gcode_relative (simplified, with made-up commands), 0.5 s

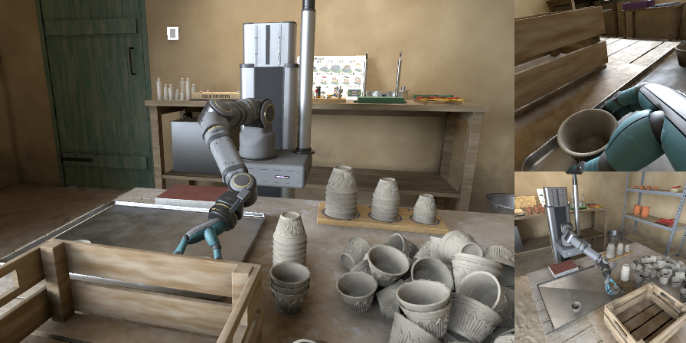R 738 42 28, 73 30 -62, 38 -92 0, 56, tips 12 6 105, 18 74 106, 3 75 105. Base. Camera 1308 284 379, -94 -21 -25, -22 97 0

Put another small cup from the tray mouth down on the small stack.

G91 G1 X0.0 Y0.0 Z0.0 A0.0 B0.0 C0.0 S50.4
M100 (thumb) -0.1 1.5 -0.9
M100 (index) -0.1 -4.6 -0.2
M100 (middle) 0.1 -5.2 -0.5
